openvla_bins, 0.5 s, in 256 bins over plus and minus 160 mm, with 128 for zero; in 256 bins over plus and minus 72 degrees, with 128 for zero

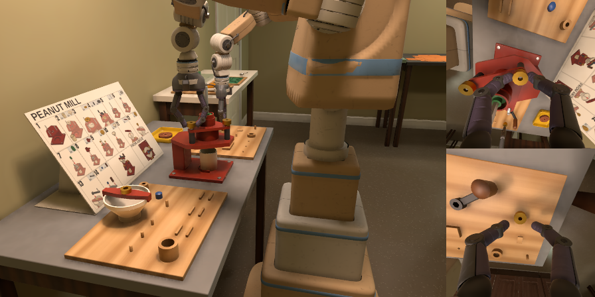R -1 -128 1438, 2 93 37, 15 -37 92, 38, tips 0 -28 146, 0 27 147. L -94 -77 997, 3 93 37, -100 4 -4, 22, tips 0 19 146, 0 -20 147. Base. Camera 478, -2 -93 -37

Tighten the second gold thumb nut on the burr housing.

128 128 128 128 128 128 79 128 128 128 128 128 128 128 128 128 131 225 167 12 128 123 126 128 135 125 128 128 128
